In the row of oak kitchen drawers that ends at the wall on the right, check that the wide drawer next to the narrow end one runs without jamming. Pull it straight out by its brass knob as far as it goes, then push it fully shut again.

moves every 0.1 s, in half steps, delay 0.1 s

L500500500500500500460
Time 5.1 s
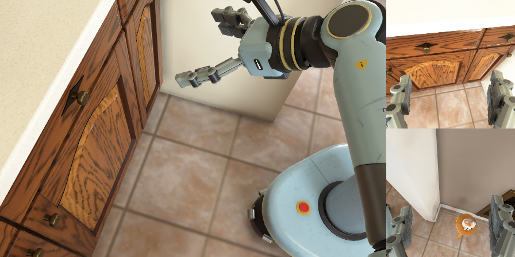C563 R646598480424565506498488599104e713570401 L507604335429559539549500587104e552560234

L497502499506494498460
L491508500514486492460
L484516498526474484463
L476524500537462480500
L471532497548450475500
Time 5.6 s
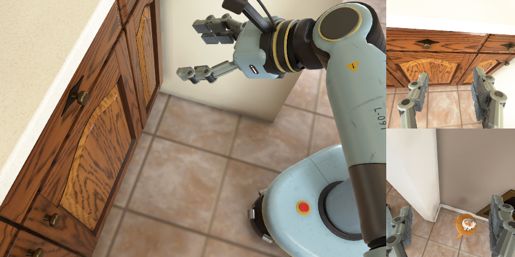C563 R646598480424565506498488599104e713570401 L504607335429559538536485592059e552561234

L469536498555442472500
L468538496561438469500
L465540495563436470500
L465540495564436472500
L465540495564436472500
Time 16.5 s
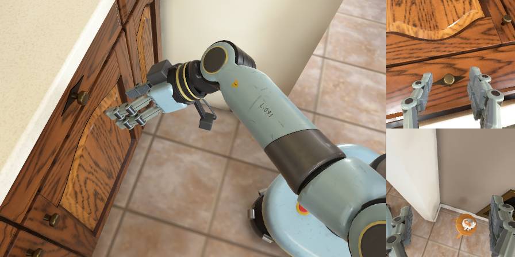C563 R646598480424565506498488599104e713570401 L476642330424564507471476407055e556581261

hold
L504500498
L500500500
hold
hold
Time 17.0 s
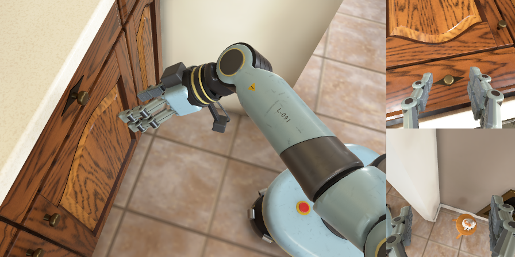C563 R646598480424565506498488599104e713570401 L480641329424564507472476407056e560581258

hold
hold
hold
hold
hold
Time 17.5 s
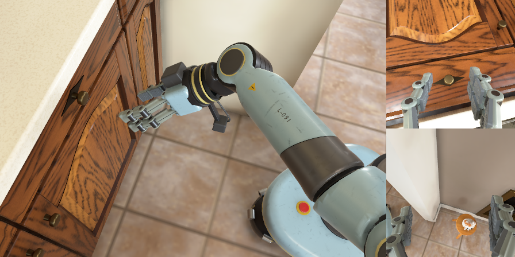C563 R646598480424565506498488599104e713570401 L480641329424564507472476407055e560581258

done
